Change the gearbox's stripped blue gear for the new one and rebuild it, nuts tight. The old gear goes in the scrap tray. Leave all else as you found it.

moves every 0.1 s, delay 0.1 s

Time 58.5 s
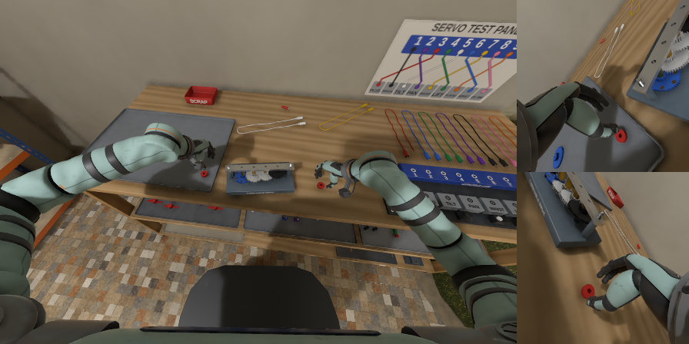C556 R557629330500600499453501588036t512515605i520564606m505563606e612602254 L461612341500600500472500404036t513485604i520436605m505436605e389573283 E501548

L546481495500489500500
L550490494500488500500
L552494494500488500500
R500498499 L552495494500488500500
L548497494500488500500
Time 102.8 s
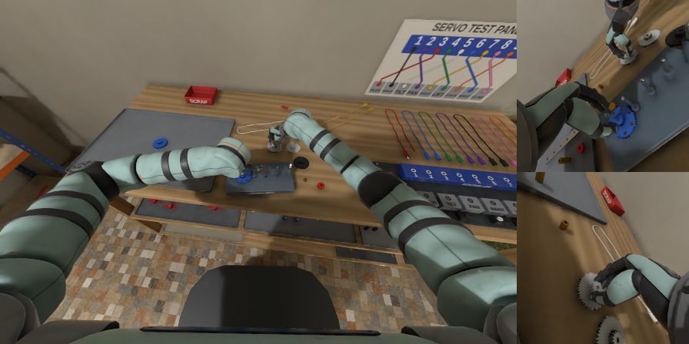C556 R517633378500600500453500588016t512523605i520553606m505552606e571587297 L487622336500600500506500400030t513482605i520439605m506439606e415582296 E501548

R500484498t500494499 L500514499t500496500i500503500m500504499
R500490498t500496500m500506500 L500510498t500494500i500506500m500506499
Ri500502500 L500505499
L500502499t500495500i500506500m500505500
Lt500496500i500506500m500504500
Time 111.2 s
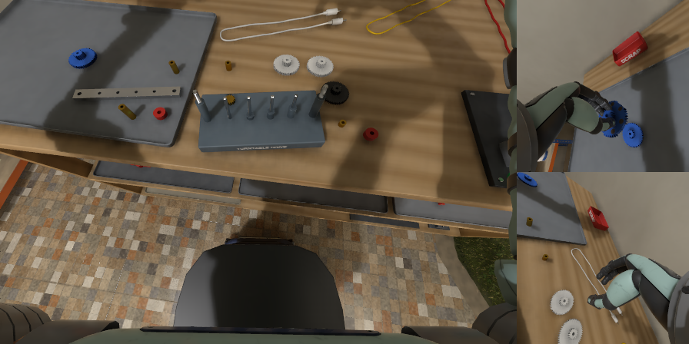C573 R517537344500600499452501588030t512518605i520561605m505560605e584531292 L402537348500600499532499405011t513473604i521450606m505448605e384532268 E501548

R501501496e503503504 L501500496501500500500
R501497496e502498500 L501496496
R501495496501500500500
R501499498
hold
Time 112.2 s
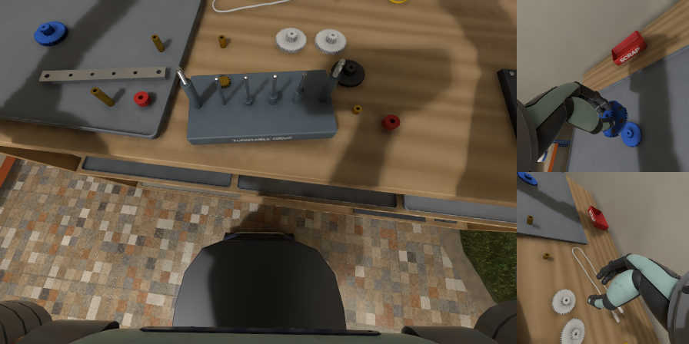C575 R517531339499600500452499588030t512518605i520561605m505560605e584524288 L401531344499600500532500405011t514473604i521450606m505448605e381527266 E501548

B505545461
B506554454
B507559450
B507560449
B507557450
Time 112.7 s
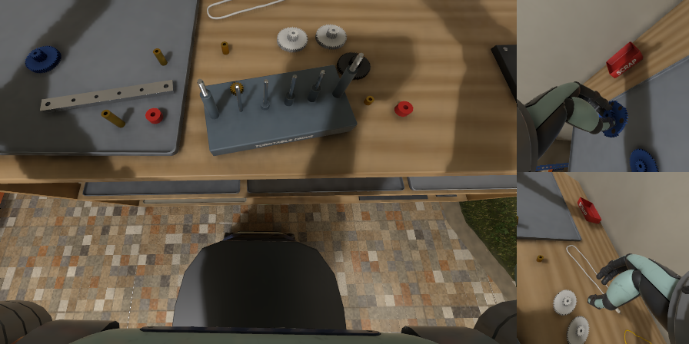C575 R517531339500600500452500588030t512518605i520561605m505560605e585524288 L402531344500600500532500405011t514473604i521450606m505448605e382527267 E501548

B506552455
B504544463
B503533472
B502520483
hold
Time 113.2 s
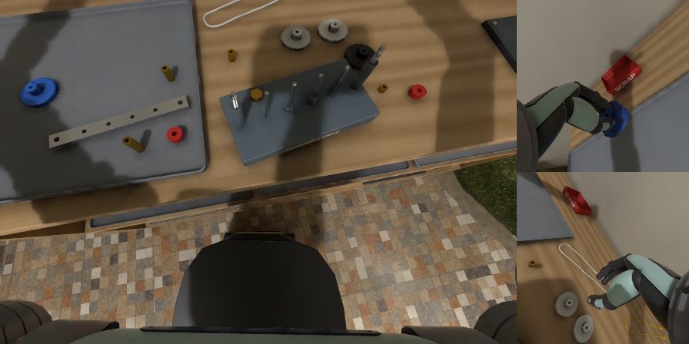C575 R517531339500600500452500588030t512518605i520561605m505560605e587524289 L402532344500600500532500405011t514473604i521450606m505448605e384527265 E501548

hold
hold
Lt500492498i498505498
hold
hold
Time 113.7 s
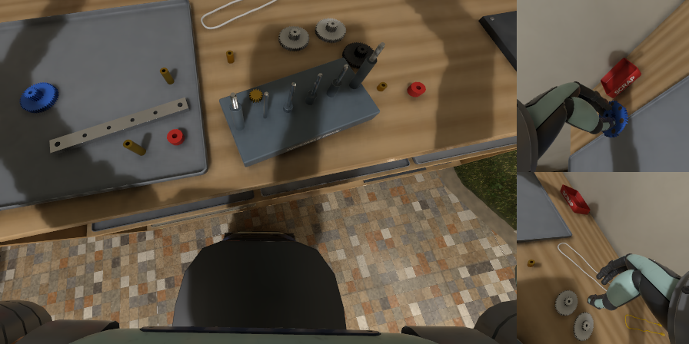C575 R517531339500600500452500588030t512518605i520561605m505560605e586524289 L401531344500600500532500405011t513473605i520450606m505448605e383527265 E501548

hold
hold
hold
hold
L502502507501500500500
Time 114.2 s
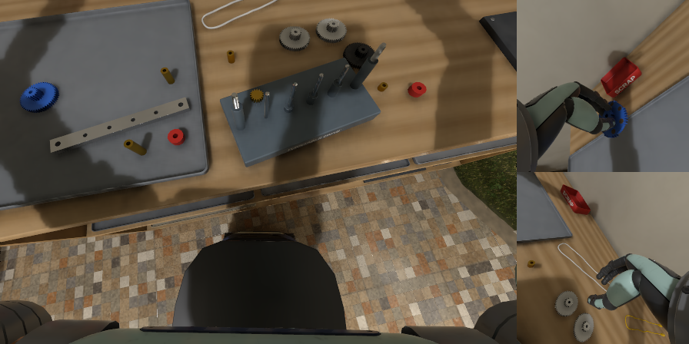C575 R517531339500600500452500588030t512518605i520561605m505560605e586524289 L402531344500600500532500405012t513474605i520450605m505448605e383527265 E501548

L503507517502500501500
L504513530504500502500
L505517541506500502500t501490497
L506519546507500502500t501489497m500504499
L506520546507500502500i499506498
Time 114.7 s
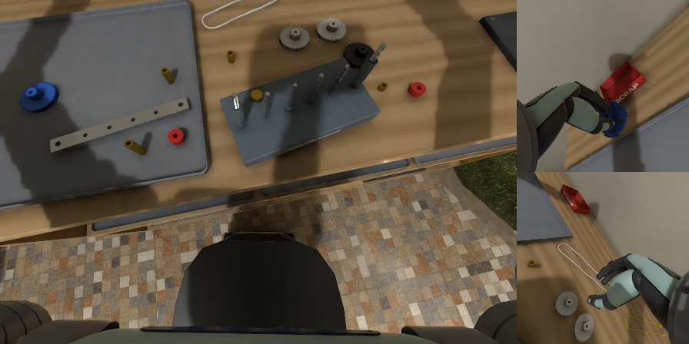C575 R517532339500600500452500588030t512518605i520561605m505560605e586524289 L403538360498600506532506405011t513473605i520450605m505448605e392534275 E501548

L505519545507500503500
L503517542507500503500m500505498
L498515537506500502500
L494512531505500502500
L494507522504500502500
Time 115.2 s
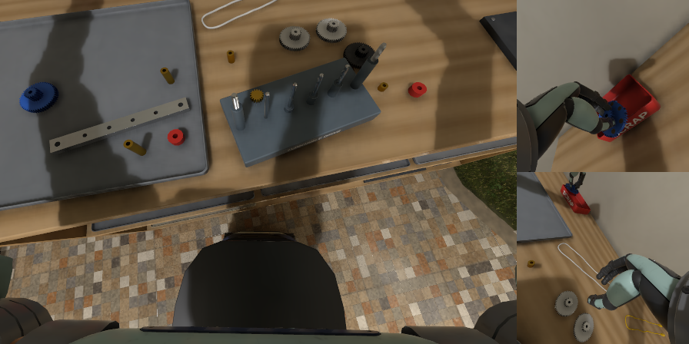C575 R517531339500600500452500588030t512518605i520561605m505560605e586524289 L403549384495599515532515406011t513473604i520450605m505448605e408535286 E501548

L496503512503499501500
L498500504
L500498500502500501500t501491497i499505498m500504498
L501498498t501493498i499504499m500503499
hold
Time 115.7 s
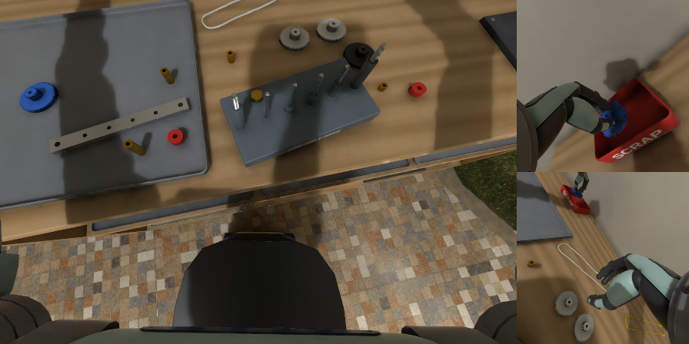C575 R517531339500600500452500588030t512518605i520561605m505560605e586524289 L401551390494598518532519407011t513473604i520450605m505448605e412533289 E501548

hold
hold
hold
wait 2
L501499495
hold
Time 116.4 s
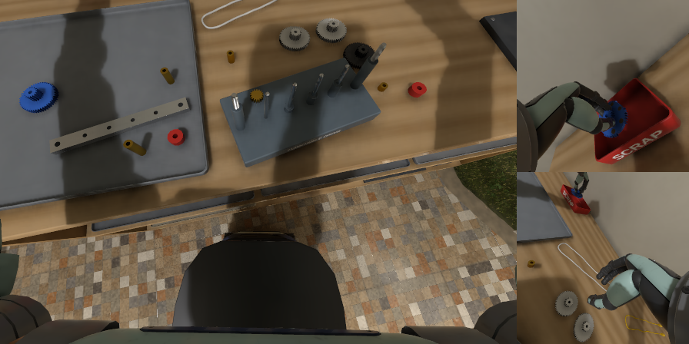C575 R517532339500600500452500588030t512518605i520561605m505560605e586524289 L401551389493598518532519407012t513473604i520450606m505448605e411534288 E501548

hold
hold
hold
L501499500
L501502503
L502506506
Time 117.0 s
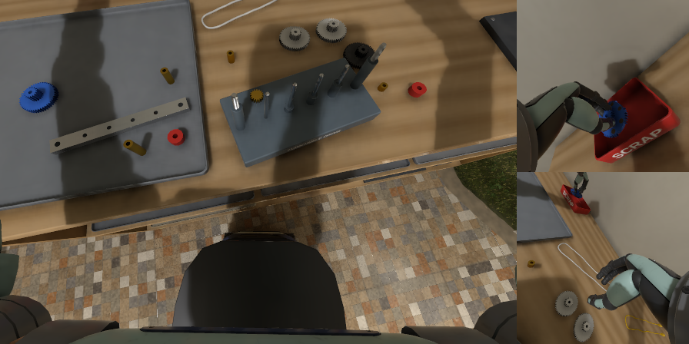C575 R517531339500600500452500588030t512518605i520561605m505560605e586524289 L401552390494598518532519407012t513473604i520450606m505448605e413533289 E501548

L503510508500500500500
L503513505499500500500e539482510
L503516499t500491497i500505498m500504498e536486508
L501514496t500490497i500506498m500505498
L501511495500500500500t500489497e494513500
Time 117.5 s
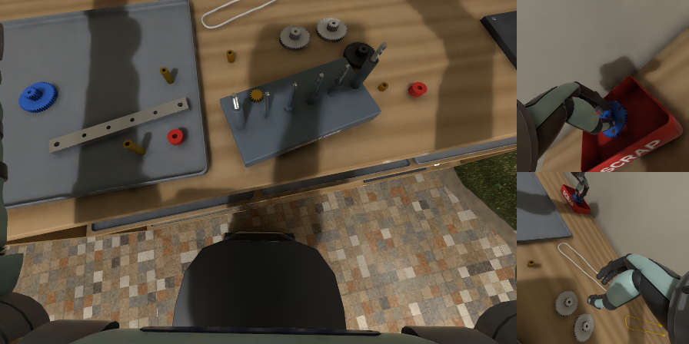C575 R517532339500600500452500588030t512518605i520561605m505560605e586524289 L401559395494598517531518407011t513473604i520450605m505448605e428526293 E501548

L500508495t501491497i499504498m500504498e482520498
L500505494t501492498i499504499e483516499
Le492509499
hold
hold
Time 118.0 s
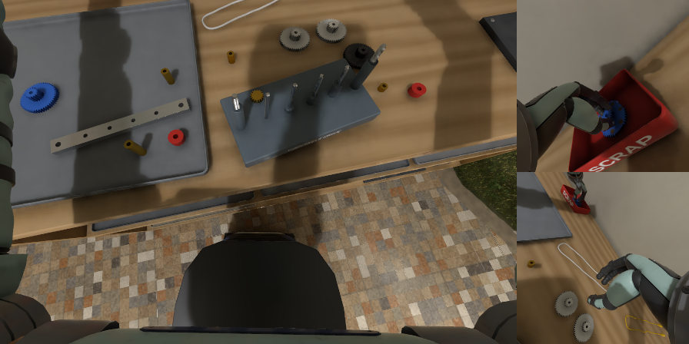C575 R517532339500600500452500588030t512518605i520561605m505560605e586524289 L401563395494598516532517407011t512473604i521450606m505448605e421533292 E501548

hold
Lt501493498i499503499m500503499
L501497496t500498500i500501500m500501500e517491504
Lt500501500i500499500m500499500e519490505
Lt500501500i500499500m500499500
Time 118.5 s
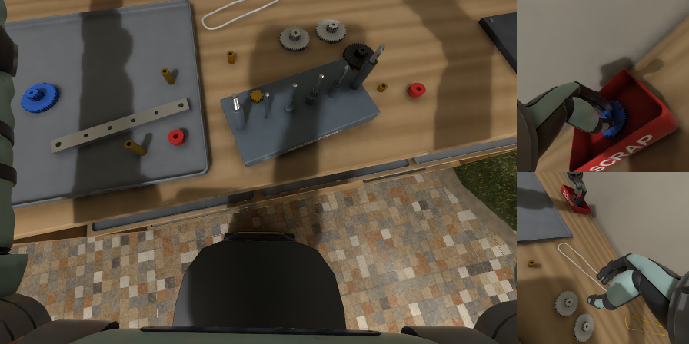C575 R517532339500600500452500588030t512518605i520561605m505560605e586524289 L401563395495598517531517407012t512474605i521450606m505448605e426529293 E501548

Lt500502500i500498500m500498500
L502498494t500502500i500497500m500497500
L502495493t500505500i500493500m500494500e494505500
L502490493m500496500e489506498
L501482492t501503500i499496500e492499498
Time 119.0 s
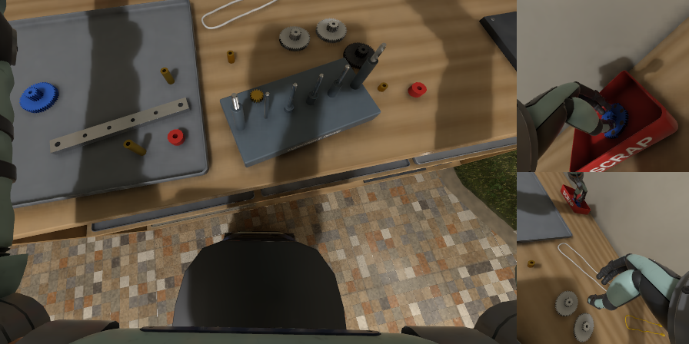C575 R517532339500600500452500588030t512518605i520561605m505560605e586524289 L401562395494598516532517407021t512478605i521445606m505443605e423530292 E501548

L502477488500500499500e483500497
L502473480499501499500e467507490
L499473471498503499500e461509485
L497475462497505499500e461509482
L495476455496506498500
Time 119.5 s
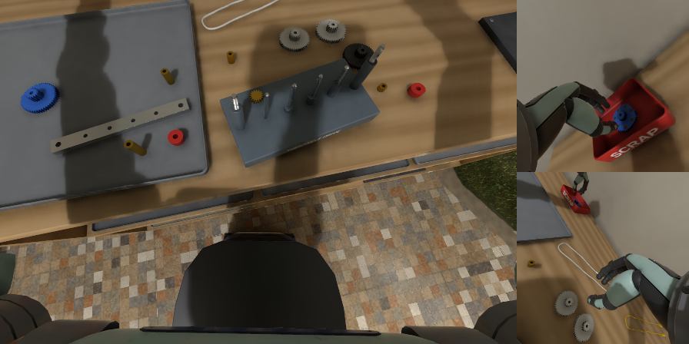C575 R517532339500600500452500588030t512518605i520561605m505560605e586524289 L401549386495599515529516406025t513480605i520442606m505442605e404533285 E501548

L493478451495507498500
L493479449494508498500
L493479450494509498500
L493480451494508498500
L494480452494508499500
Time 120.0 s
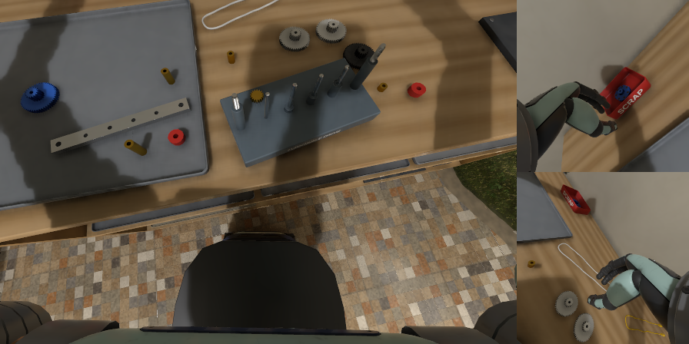C575 R517532339500600500452500588030t512518605i520561605m505560605e586524289 L398539359499600507515508401025t513480605i520442606m505442605e385532268 E501548

L494481455494507499500
L495485466495505499500
L497489478497504499500
L499493489
hold
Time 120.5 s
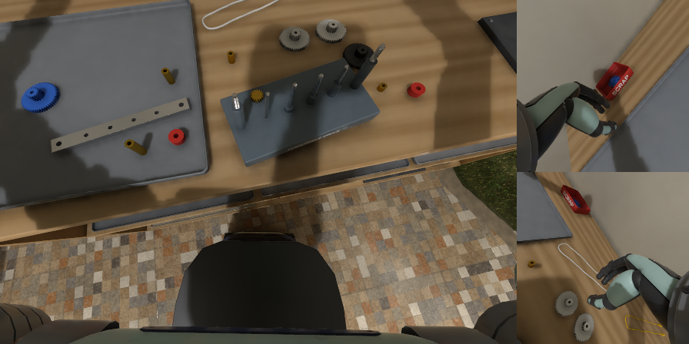C575 R517532339500600500452500588030t512518605i520561605m505560605e586524289 L395532341500600501505501400025t513480605i520442606m505442605e378528258 E501548

L501498499
hold
hold
hold
L501498500
hold
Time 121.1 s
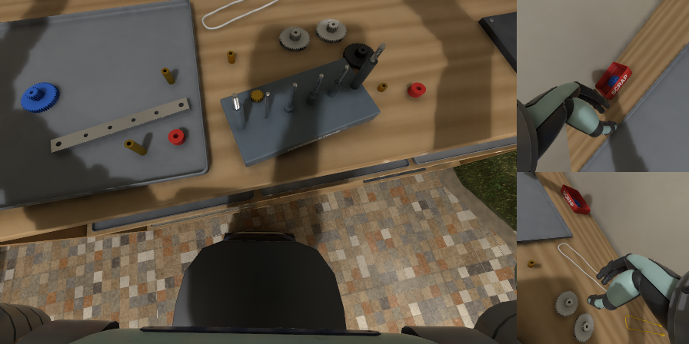C575 R517532339500600500452500588030t512518605i520561605m505560605e586524289 L395532341500600500505500400025t513480605i520442606m505442605e379528258 E501548

L501497500
L501497499
hold
hold
R501496498 L501496498
R501490497e499491497 L501490497e503493501
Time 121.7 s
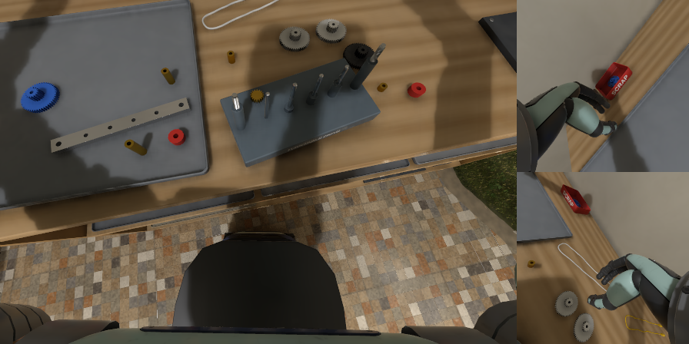C575 R517532339500600500452500588030t512518605i520561605m505560605e586524289 L395531341500600500505500400025t513480605i520442606m505442605e379527258 E501548

R501483497501500500500e500481493 L501483497e503484499
R501477496e499476491 L501477496501500500500e504479498
R501476496e497476491 L501475496e506479500
R501474498501500500500e495473490 L501473498e507476501
R501474499e495473490 L501474499e507475500
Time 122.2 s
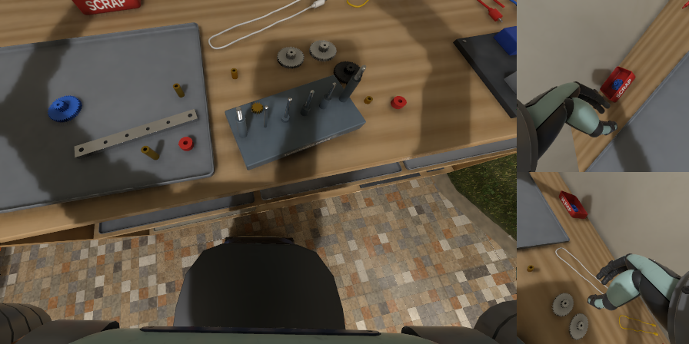C571 R517532345500600501452499588030t512518605i520561605m505560605e585521290 L395532347500600501505501400025t513480605i520442606m505442605e381527262 E501548

R501477499e495476491 L501477499e507477500
R501480499e495479492 L501480499501500500500e506479499
R501480499e495479492 L501479499e506478499
R501479499e494478492 L501478499e507477500
R501479499e494478492 L501478499e508476500
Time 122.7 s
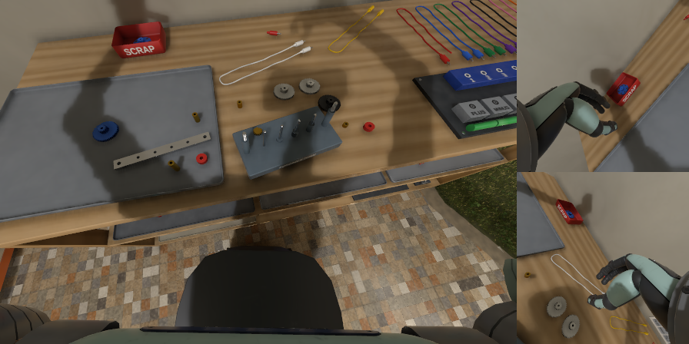C566 R517538355500600502452499588030t512518605i520561605m505560605e583524295 L395538357501600502505501400025t513480605i520442606m505442605e383531271 E501548

R501477499e493477492 L501477499e509476501
R501477499e493477492 L502477499e509476501
R502478499e493477493 L501477499e509476501
R501479499e492478493 L501479500e509477501
R501480500e492479494 L502480500e509477501
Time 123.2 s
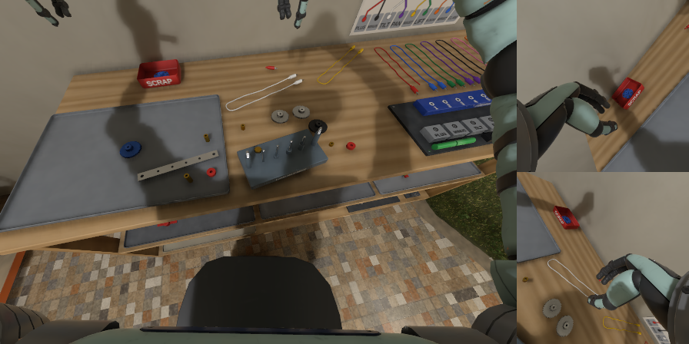C561 R517543365500600502452499588030t512518605i520561605m505560605e581528300 L395543367501600501505501400025t513480605i520442606m505442605e387534279 E501548

R501480500500500500500e492480494 L502479499500500500500e509477501
R501480499e491481495 L501480499e510479503
R501480500e491481494 L501480500e511479503
R501482500500500501500e491481494 L501481500499500501500e511478502
R502485499e492483495 L501485499e510480501
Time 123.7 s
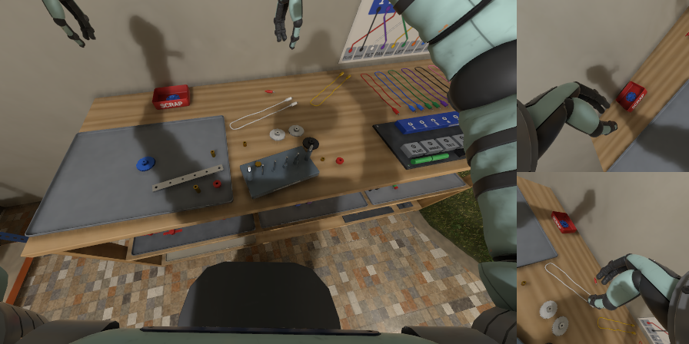C557 R517548373500600501452499588030t512518605i520561605m505560605e577531304 L396548376501600501505501400025t513480605i520442606m505442605e391537287 E501548

R502490499500500500500e492489497 L502489499e507487501
R501495500 L502495500e506496503
hold
R501499500499500500500
hold
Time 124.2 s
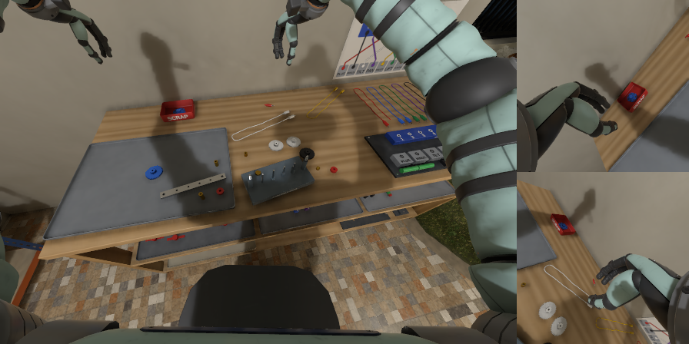C556 R517552378500600500452500588030t512518605i520561605m505560605e575536307 L396552380500600500505500400025t513480605i520442606m505442605e393541291 E501548

L501496497
hold
B500496504
B499486513
B499472525
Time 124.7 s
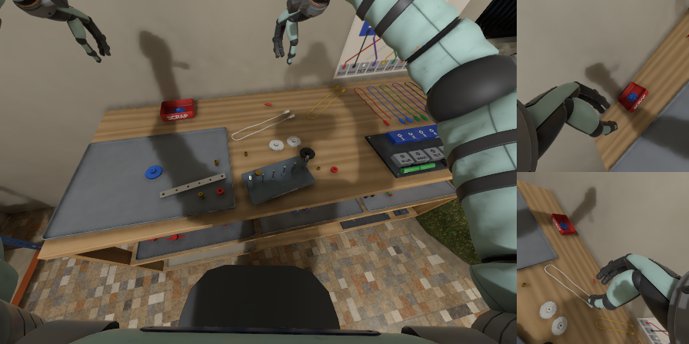C556 R518552377500600500452500588030t512518605i520561605m505560605e577535307 L396552380501600500505500400025t513480605i520442606m505442605e395540289 E501548

B499460537
B500451546
B500444552
B500440555
B500441555
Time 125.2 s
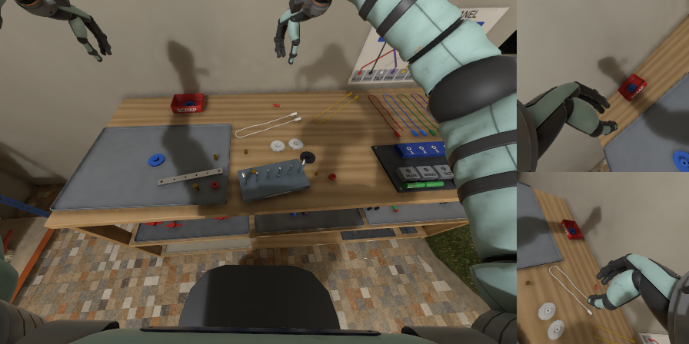C556 R518552378499600500452500588030t512518605i520561605m505560605e577535309 L396551380500600500505500400025t513480605i520442606m505442605e395540289 E501548

B499446551
B499453544
B499463534
B499475522
B500489510
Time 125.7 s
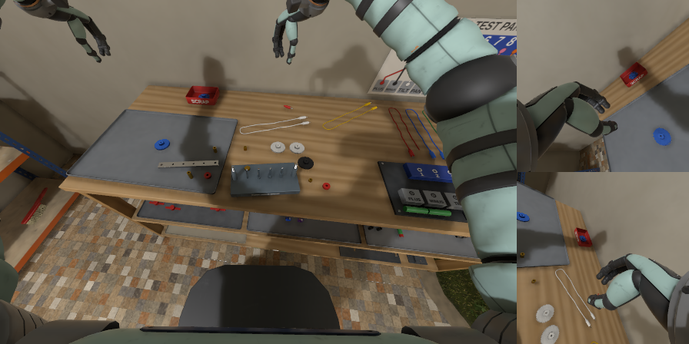C556 R517552378499600500452500588030t512518605i520561605m505560605e574535307 L395551380500600500505500400025t513480605i520442606m505442605e392540290 E501548

hold
hold
hold
L503496497500500500500
hold
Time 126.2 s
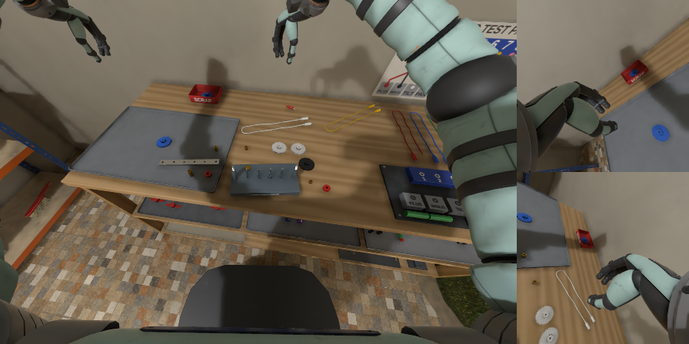C556 R517552377500600500452500588030t512518605i520561605m505560605e577535306 L396552379501600500505500400025t513480605i520442606m505442605e394540290 E501548

hold
hold
L499499499
hold
R501499498 L501499498t500501500i500499500m500499500
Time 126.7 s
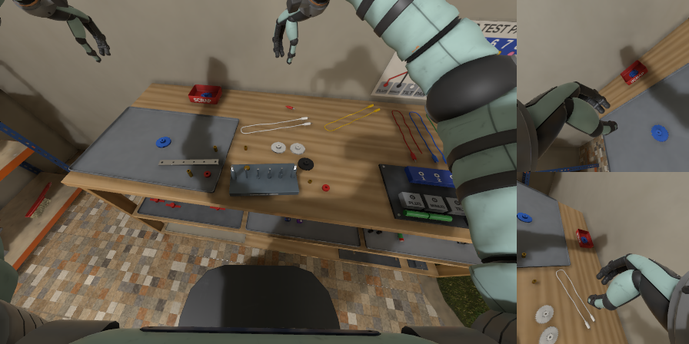C556 R517552377500600500452500588030t512518605i520561605m505560605e576535307 L396552380500600500505500400025t513480605i520442606m505442605e393540290 E501548

R502506498 L503505498t500502500i500497500m500498500
R503516498 L503514498
R503530498 L502528499t500502500
R503542497 L502540499
R503549497 L503548499
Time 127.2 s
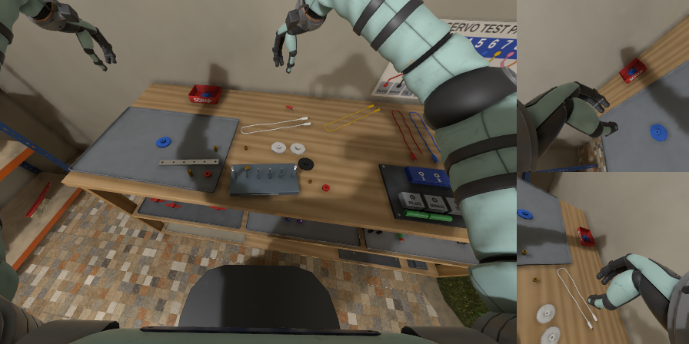C556 R518562377500600500452500588030t512518605i520561605m505560605e579543307 L396562380500600500505500400029t513481605i520439606m505440605e390547288 E501548

R504551497500501500500 L503551499
R504552497 L503552498500501500500
R504552497 L503551498
R504552497 L503551499
R503551497 L503551499
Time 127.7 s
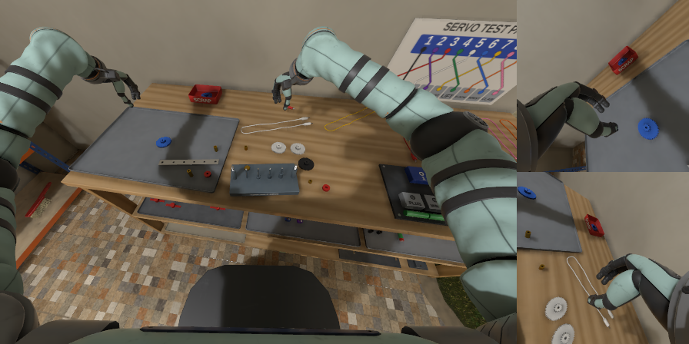C556 R519592376500600500453500588030t512518605i520561605m505560605e583560304 L397591380500600500504500400030t512482605i520439606m505440605e388562284 E501548

R503552497 L503552499
R504552497 L503551499
R503549497500501500500 L503547499
R503544497 L502542499
R502532498 L502531498
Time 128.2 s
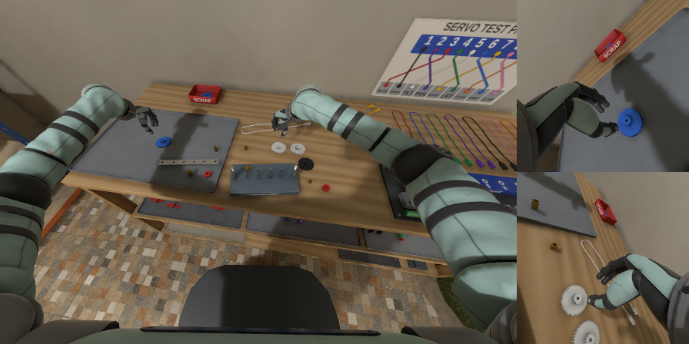C556 R521621375500600499454501589030t512518605i520561605m505560605e582575300 L398620380500600499504499400030t512482605i520439606m505440605e391575283 E501548

R502518499 L502518498
R501507498 L501507498
hold
hold
R501498499
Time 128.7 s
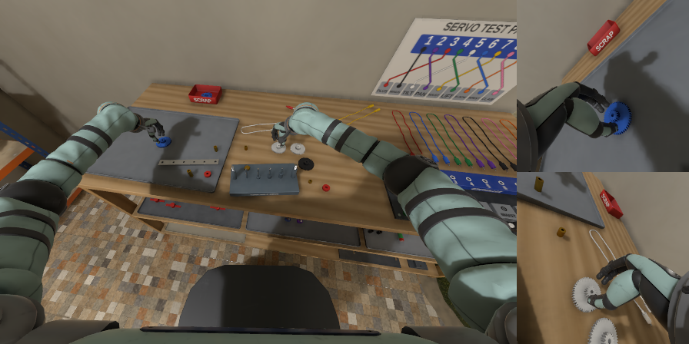C556 R521629375500600500454501589030t512518605i520561605m505560605e581578300 L398628380500600500504500400030t512482605i520439606m505440605e393577283 E501548

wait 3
L501500500
L502503502
L502507503
L502509502t500496500i500505500m500503500
L502507500t500494500i500507500m500505500
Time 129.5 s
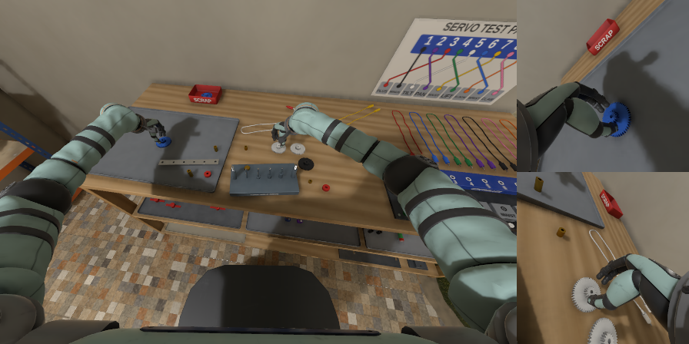C556 R521629375500600500454500589030t512518605i520561605m505560605e581578300 L399631381501600500504500400030t512482605i520439606m505440605e395578285 E501548

L501504499
Lt500495500i500507500m500505500
L501499499t500496500i500507500m500505500
Lt500495500i500507499m500505500
Lt500500499i500508499m500505500
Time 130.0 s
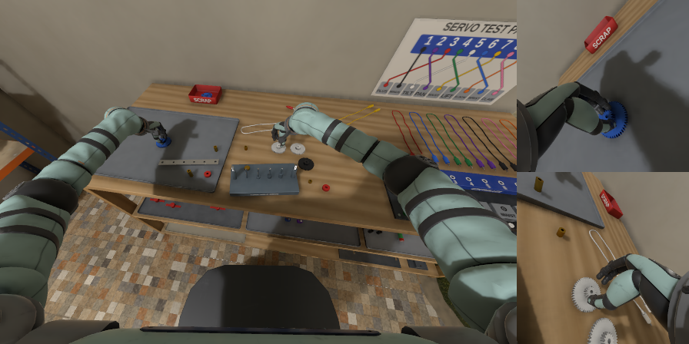C556 R521629375500600500454500589030t512518605i520561605m505560605e581578300 L399633382500600500504500400015t513476605i520449606m505447605e396579285 E501548

Li500505500m500505500
Lt500495499i499503499m500502499
Lt501488497i499502498m500502498
Lt502484496i499503498m500502498
Li499504498m500503498
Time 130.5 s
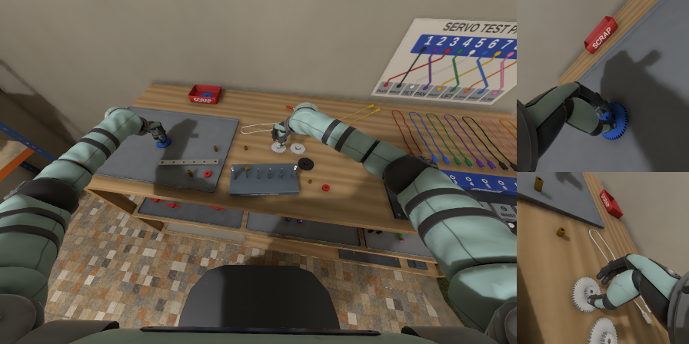C556 R521629375500600500454500589030t512518605i520561605m505560605e581578300 L399633382500600500504500400011t512475604i520452605m505449605e396579285 E501548

Lt501488497i499506498m500505498
L501498498t501489497
L501495498
L502490498
L509483495
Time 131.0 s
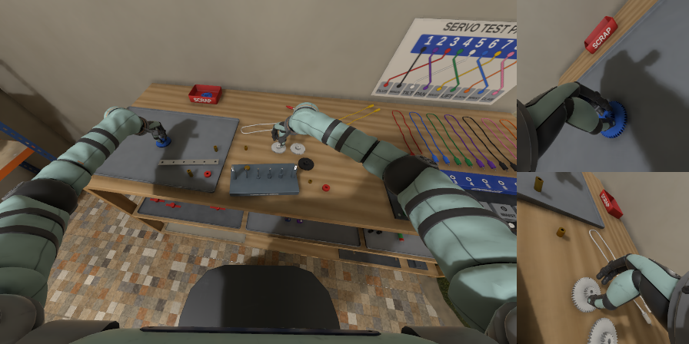C556 R521629375500600500454501589030t512518605i520561605m505560605e581578300 L399631381500600500505500400010t513473604i521452605m505449605e395579285 E501548

L518478490
L530478483500501500500
L540481477
L546483475500500500500e493497494
L547483475
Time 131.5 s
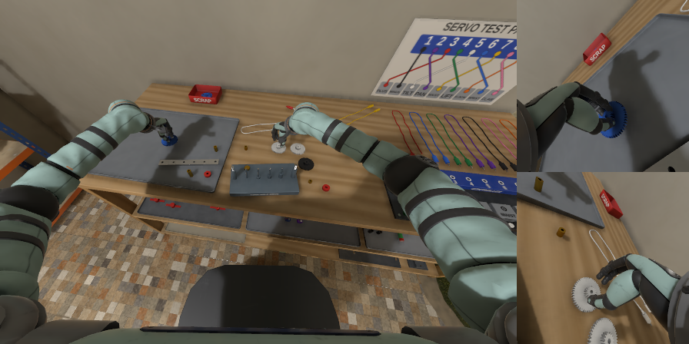C556 R521629375500600500454500589030t512518605i520561605m505560605e581578300 L416621372500600501504501400010t513473604i521452605m505449605e389577280 E501548

L547484475
L547484475
L547483475
L547483475
L547483475
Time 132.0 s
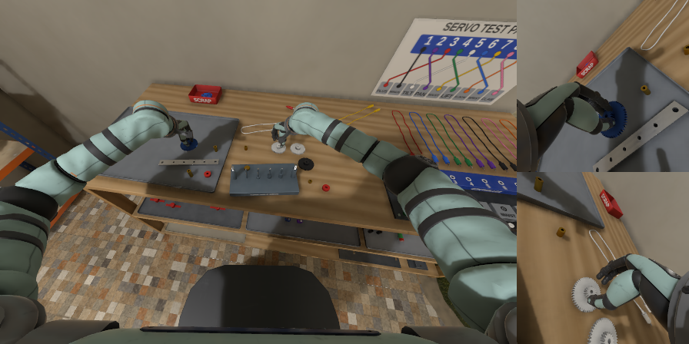C556 R521629375500600500454501589030t512518605i520561605m505560605e581578300 L442613359500600501504501400010t513473604i521452605m505449605e391577282 E501548

L547484474
L548484474
L548485475
L548488475
L547492474500501500500
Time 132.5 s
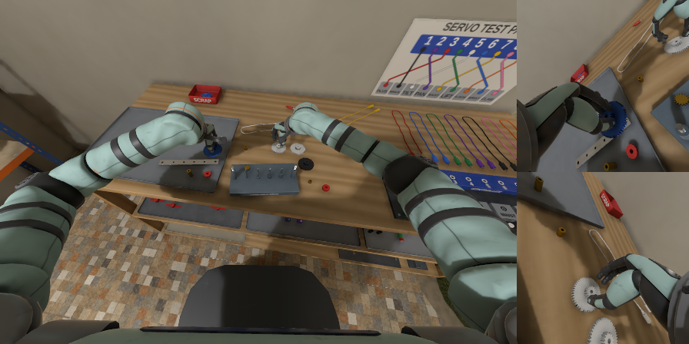C556 R521629375500600500454501589030t512518605i520561605m505560605e581578300 L468606346500600501504501400010t513473604i521452605m505449605e402578291 E501548

L547496474
L546499475
L537502480
L526505485
L513509491
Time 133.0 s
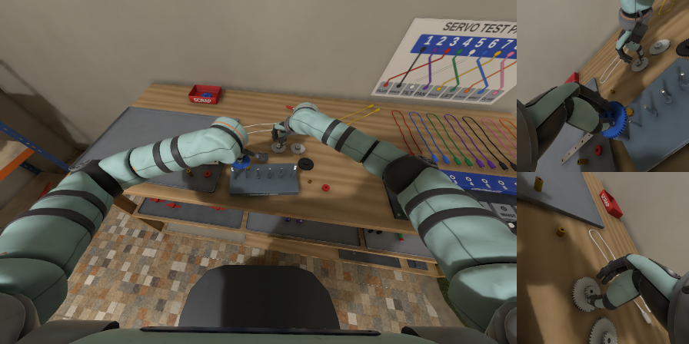C556 R521629375500600500454500589030t512518605i520561605m505560605e581578300 L489607334500600501503501400010t513473604i521452605m505449605e418580298 E501548

L504511497
L500510499
L499507499
hold
hold
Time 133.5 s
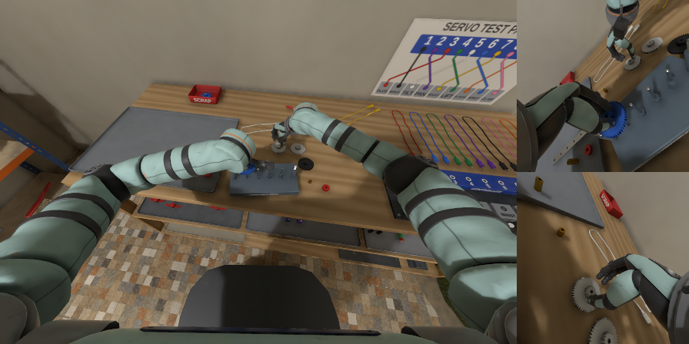C556 R521629375500600500454500589030t512518605i520561605m505560605e581578300 L490612334500600501503501400010t513473604i521452605m505449605e419583297 E501548

hold
Lt502489497m500506497
hold
hold
hold
hold
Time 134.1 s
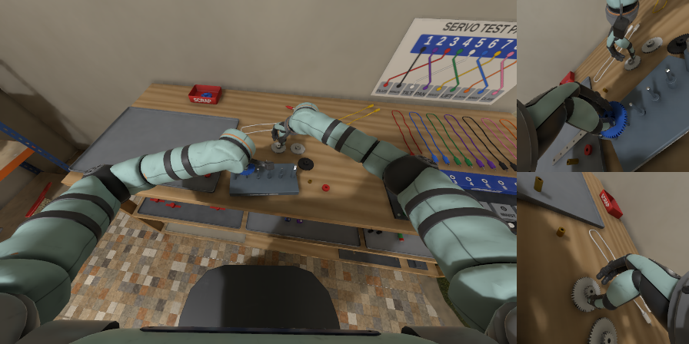C556 R521629375500600500454500589030t512518605i520561605m505560605e581578300 L490612334500600500503500400010t513474604i521452605m505449605e419583297 E501548

hold
L499499499
hold
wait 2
R501504498 L500499499
R502510497t500504500i500497500m500497500 L501500498
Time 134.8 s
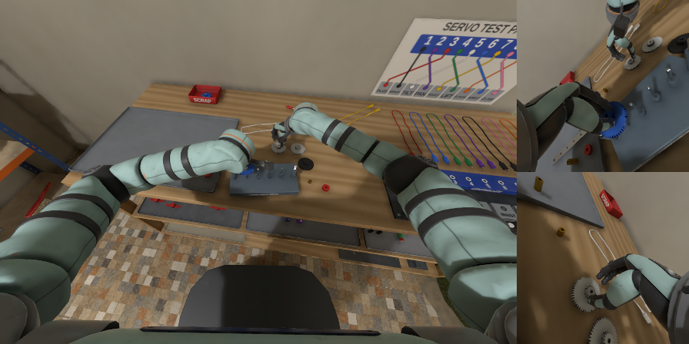C556 R521629375500600500454500589030t512518605i520561605m505560605e581578300 L490612334500600501503501400010t513474604i521452605m505449605e418583297 E501548

R502512498t500506500i500495500m500495500 L501501498
R501510498t500506500i500494500m500495500 L501501498
R500505499t500506500i500494500m500495500 L500502499
R500500499t500505500i500494500m500495500 L500503499
Rt500506500i500494500m500495500 L500503499
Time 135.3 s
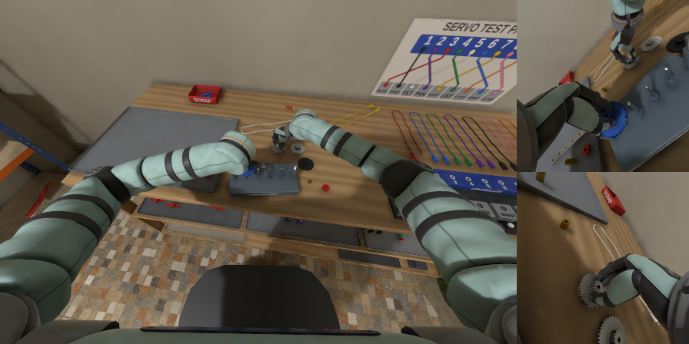C556 R522634375500600500454500589018t512524605i520554606m505555605e580580299 L490614334500600501503501400010t514474604i521452605m505449605e419584297 E501548

Rt500506500i500499500m500495500 L500502499
Rt500502499i500498499m500499499
Rt501506498i499496499m500498499 L500499499
Rt501510497i499494498m500496498
Rt501512496i499493498m500495498
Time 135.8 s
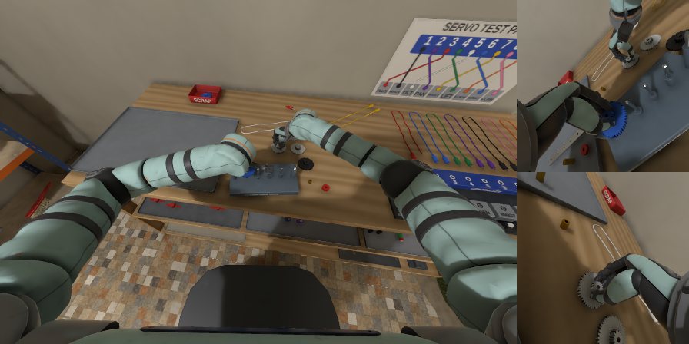C556 R522634375500600500454500589012t512527605i520552605m505551605e580580299 L490615334500600500503500400010t514474604i521452605m505449605e419585296 E501548

L500499499
Rm500495498 L500502499
L499507499
L499514499t500489497
L500518499
L500519499
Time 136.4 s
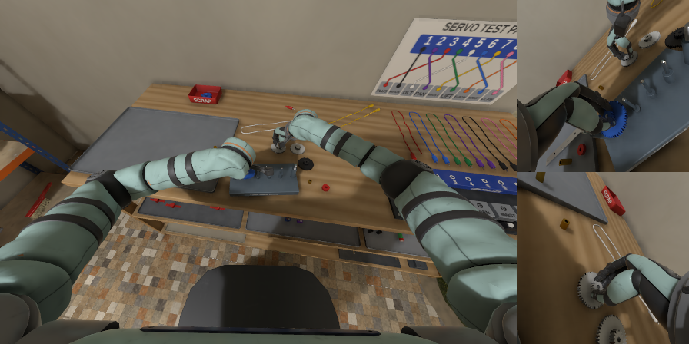C556 R522634375500600500454500589011t512527604i521551605m505551605e580580299 L490620334500600500503500400010t514474604i521452605m505449605e418588294 E501548

L500517499t500491497i498505498m500504498
L499511499
L499505499t500490497m500505498
L499502499t500492498i499504499m500504499
Lt500491497i499505498m500505498
